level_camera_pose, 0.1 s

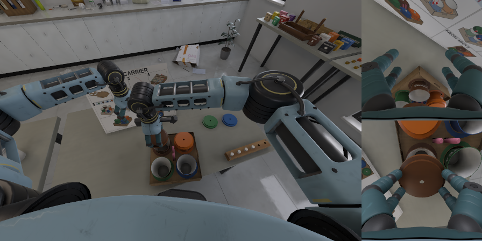R -101 466 234, 0 100 0, 8 0 -100, 66, tips 19 -41 131, 19 42 131, -19 41 131, -19 -40 131. L -235 481 364, 0 100 0, 63 0 77, 79, tips 19 48 131, 19 -47 131, -19 -48 131, -19 48 131. Base. Head 6 56. Camera 632, 0 83 55, 100 0 0
R475616309500600500508500400066t500500500i500500500m500500500r500500500 L441620341500600500563500577079t500500500i500500500m500500500r500500500 B500500500 E500500

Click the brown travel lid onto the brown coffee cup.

R477625309500600500508500400052t500507499i500488499m500488499r500511499 L442620341500600500563500577079i500499500m500499500
